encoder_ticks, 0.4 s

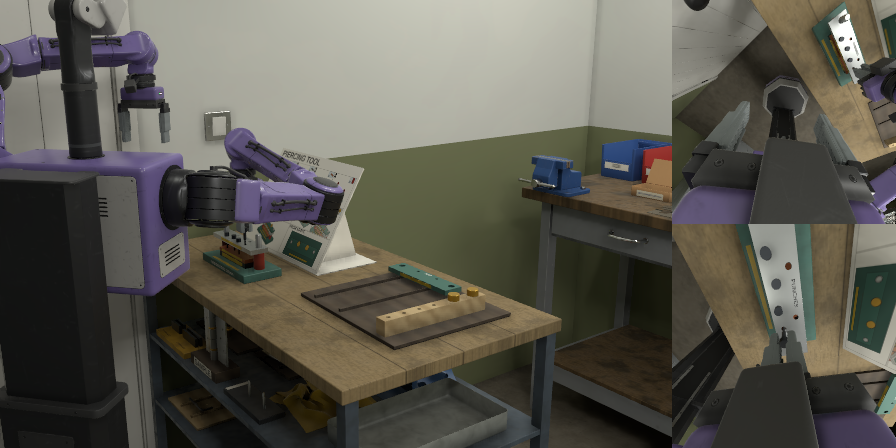R joints 75 35 113 96 -53 -132 58, 522 -135 127, 0 1 -100, 73 -68 0, 11. L joints 151 20 54 87 1 -110 83, 461 90 361, 0 0 -100, 0 -100 0, 94. Torso joints 752. Base. Camera -1212 -800 621, 94 23 -26, 23 -97 -1
2902,2449,3335,3135,1449,545,2704,11,3764,2279,2662,3033,2055,796,2992,94,752,0,0,2048

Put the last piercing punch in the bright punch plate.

2851,2447,3352,3140,1395,564,2683,0,3764,2279,2662,3032,2056,794,2993,94,751,0,0,2048
